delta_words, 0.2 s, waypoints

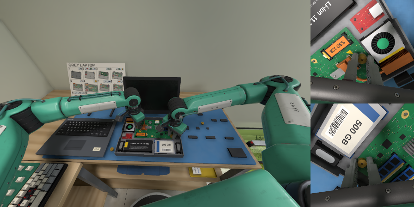R 91 508 310, 0 100 1, -73 -1 68, 18. L -105 499 370, 1 100 0, -65 1 76, 17. Base. Camera 1339, 0 66 75, 100 0 0

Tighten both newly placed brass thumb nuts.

R right 0 tipaway 0 open 13 L near 1 tipaway 0 open 15 B500500500
